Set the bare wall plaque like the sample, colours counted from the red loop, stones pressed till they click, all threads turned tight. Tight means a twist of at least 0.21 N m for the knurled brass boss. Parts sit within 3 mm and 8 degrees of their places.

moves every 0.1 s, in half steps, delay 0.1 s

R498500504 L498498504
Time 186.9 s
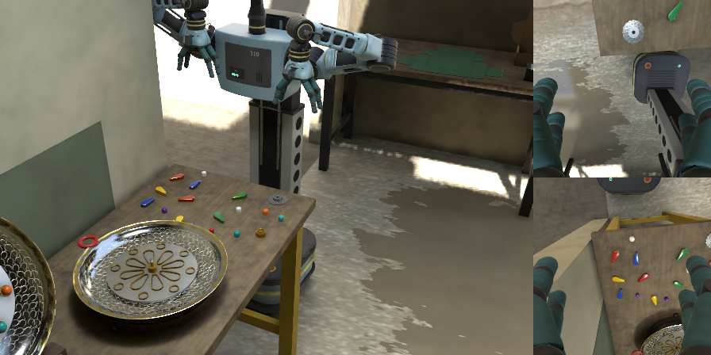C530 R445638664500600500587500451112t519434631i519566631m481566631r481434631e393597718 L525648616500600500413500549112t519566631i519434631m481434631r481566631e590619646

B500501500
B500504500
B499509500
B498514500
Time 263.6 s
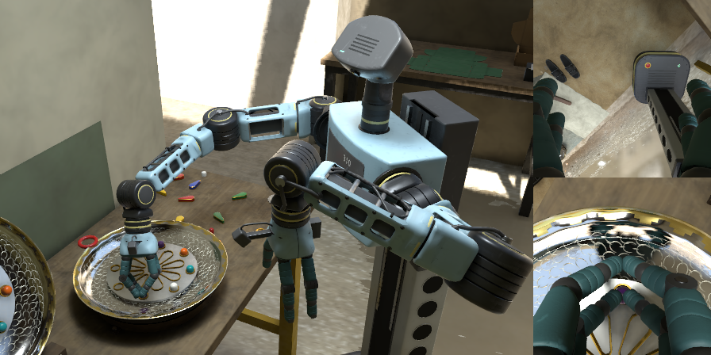C530 R431707475504590456401500490000t519495632i519507632m481508631r481492631e473644560 L512648414500600500472500596112t519566631i519434631m481434631r481566631e580618390

R501526503
R501530503
R501532503t500503498
Ri500494497
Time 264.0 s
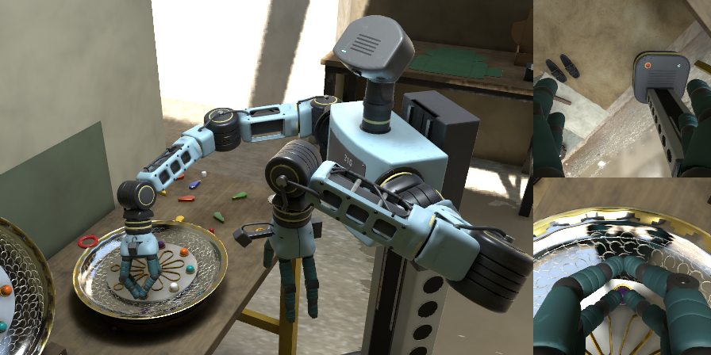C530 R431708475504590456400500490000t519496632i519508632m481509630r481492630e473645560 L512648414500600500472500596112t519566631i519434631m481434631r481566631e580618390

R497502501500500500500
R499502502
hold
Rt500503498i500495497
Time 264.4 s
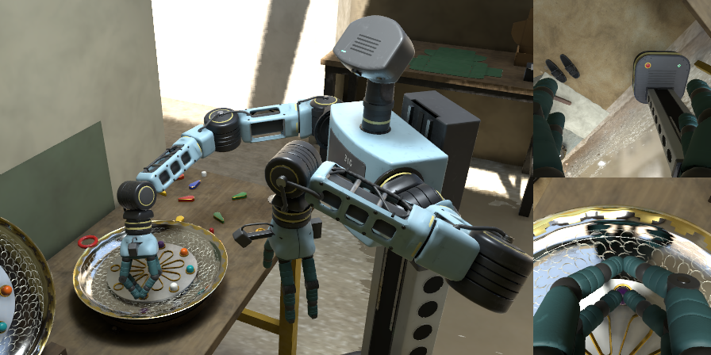C530 R431708475504590457400500490000t519495631i519508631m481508630r481492631e473645560 L512648414500600500472500596112t519566631i519434631m481434631r481566631e579618390

R501504503r500505498
hold
R501502503i500496498
R501490503t500497500i500501499m500500499r500500499
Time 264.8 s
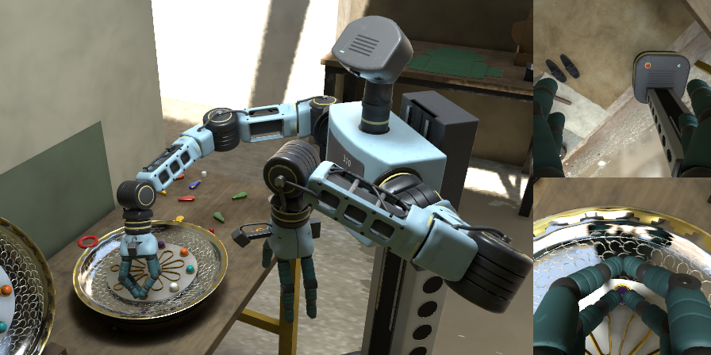C530 R431708475504590456400500490000t519495631i519508631m481508630r481492631e473645560 L512648414500600500472500596112t519566631i519434631m481434631r481566631e580618390

R501474507t500485501i500512501m500510501r500490501
R505454535t500477501i500520501m500518501r500483501
R508440570500500500500t500480500i500519501m500518501r500482501
R512442611503500499500r500488500e498464610
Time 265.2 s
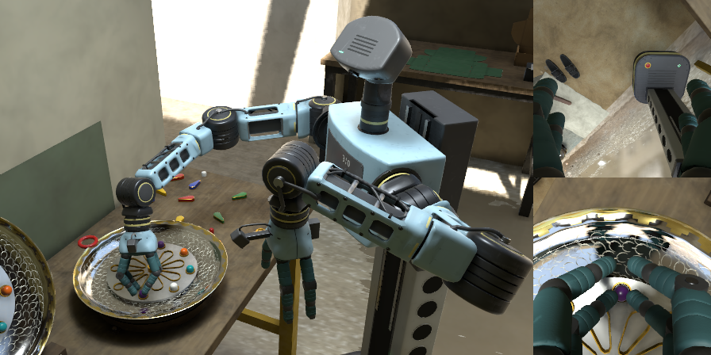C530 R431705476504590456400500490017t519483632i519516631m481515631r481485631e472643562 L512648414500600500472500596112t519566631i519434631m481434631r481566631e580618390

R515454641t500496499i500505499e511468630
R517470658504498500500e523476639
R520484666e532484637
R518492670505498498500t500501500
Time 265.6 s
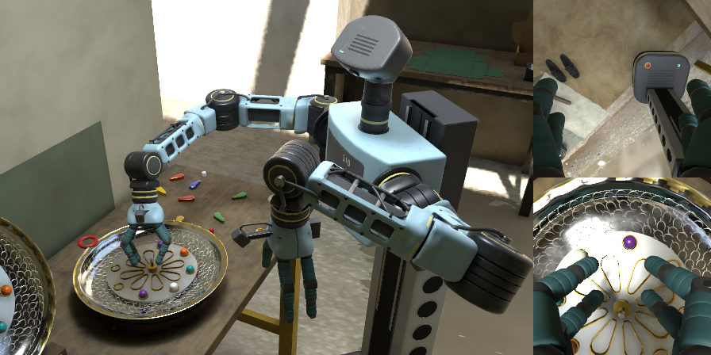C530 R432697495503590457400499490040t519472631i519528631m481527631r481473631e473638582 L512648414500600500472500596112t519566631i519434631m481434631r481566631e580618390

R520500671505500498500i500499500
R520506671507500499500
R520510671507500499500
R520514671507498499500
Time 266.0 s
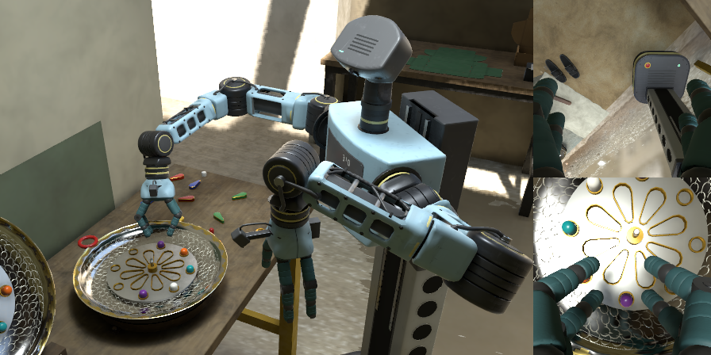C530 R435696521503591459400499490039t519472631i519527631m481527631r481473631e481637603 L512648414500600500472500596112t519566631i519434631m481434631r481566631e580618390

R518516670507498499500 L502500501
R518518670507500499500
R518520670507500499500
R518524670507500499500
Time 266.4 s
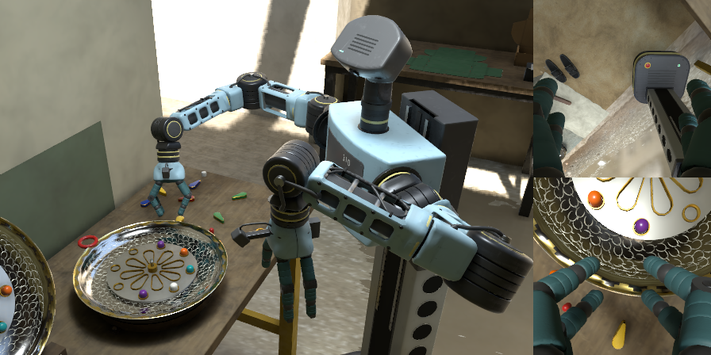C530 R437699547503592462401499490038t519473631i519527631m481527631r481473631e493639618 L512648414500600500472500596112t519566631i519434631m481434631r481566631e580618390

R518524670507500499500
R519526668507500499500
R519528668508500501500
R519530668
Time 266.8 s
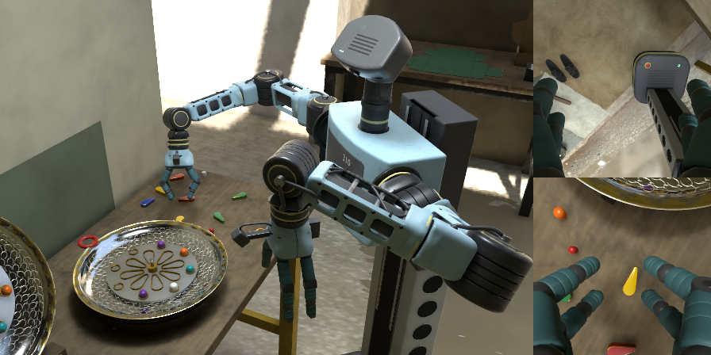C530 R440702573503593464400500490038t519473631i519527631m481527631r481473631e506640627 L512648414500600500472500596112t519566631i519434631m481434631r481566631e580618390

R519530668506500500500
R519530668507500499500
R519532668507500499500
R519534668507500499500
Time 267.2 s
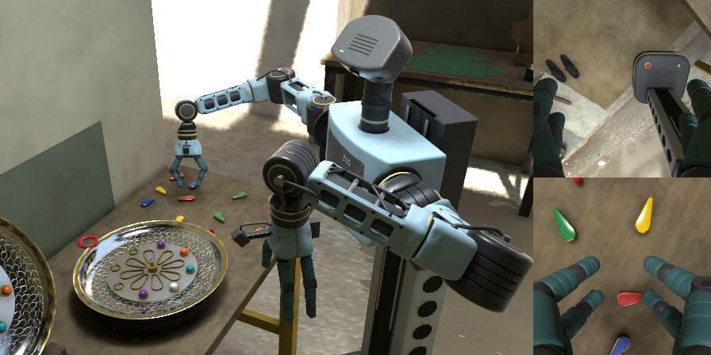C530 R442707599503594467400500490038t519473631i519527631m481527631r481473631e514640632 L512648414500600500472500596112t519566631i519434631m481434631r481566631e580618390

R518536665506500500500
R520538662506500500500
R518536655506500500500
R517532632
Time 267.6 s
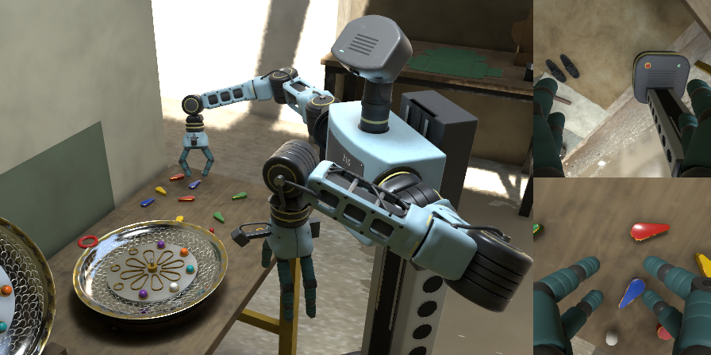C530 R445713625503595469400500490038t519473631i519527631m481527631r481473631e516641633 L512648414500600500472500596112t519566631i519434631m481434631r481566631e580618390

R514528603
R508522564504500502500
R505516535
hold
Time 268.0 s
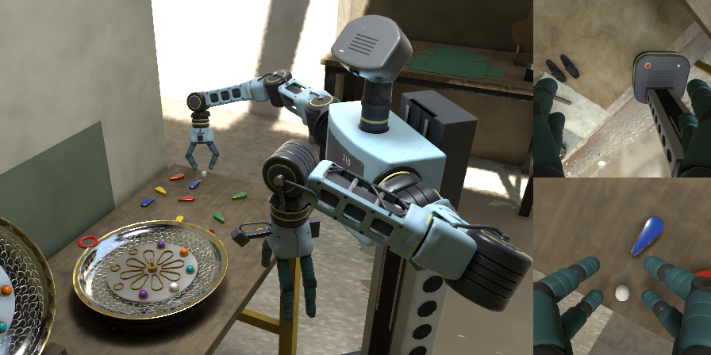C530 R447718643503595471400501490038t519473631i519527631m481527631r481473631e512642631 L512648415500600500472500596112t519566631i519434631m481434631r481566631e580618390

hold
hold
hold
hold
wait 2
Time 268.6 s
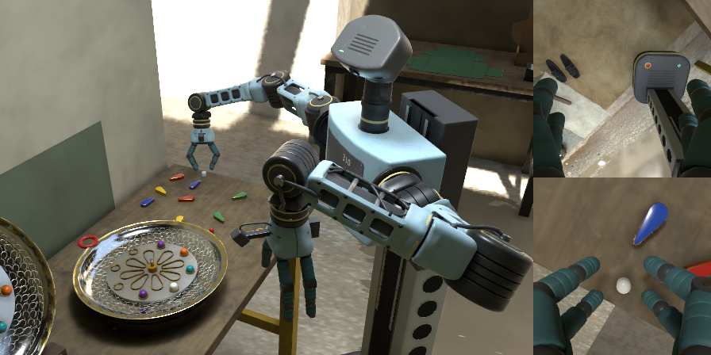C530 R447719645503596472400500490038t519473631i519527631m481527631r481473631e512643631 L512648415500600500472500596112t519566631i519434631m481434631r481566631e580618390

R502498494
hold
hold
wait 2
R501518498502500501500t500504500i500495500m500495500r500506500
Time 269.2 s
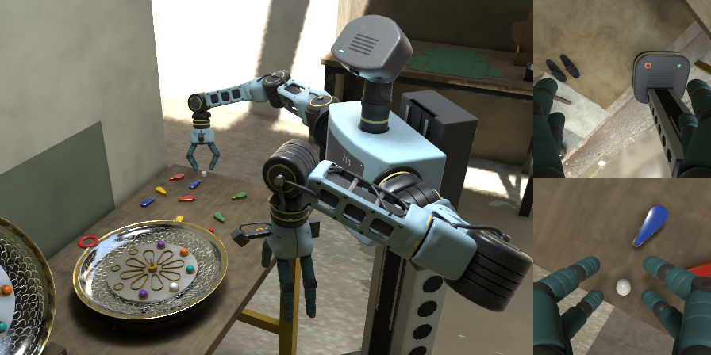C530 R447719645503596472400500490038t519473631i519527631m481527631r481473631e512643631 L512648415500600500472500596112t519566631i519434631m481434631r481566631e580618390

R500534496
R500540496t500504500m500495500
R501534498t500504500i500495500m500495500r500506500
R502522501502500501500t500504500i500496500m500495500r500506500
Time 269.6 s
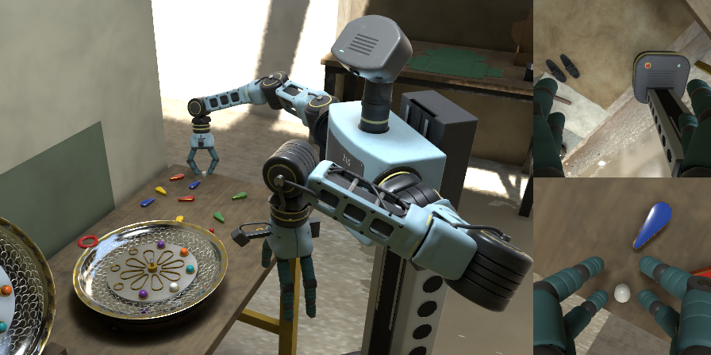C530 R446724644503596472400500490030t519477631i519522631m481523631r481478631e511644630 L512648414500600500472500596112t519566631i519434631m481434631r481566631e580618390

Rt500504500i500496500m500495500r500506500
Rt500504500i500496500m500495500r500506500
Rt500504500i500496500m500495500r500506500
Rt500504500i500496500m500495500r500506500
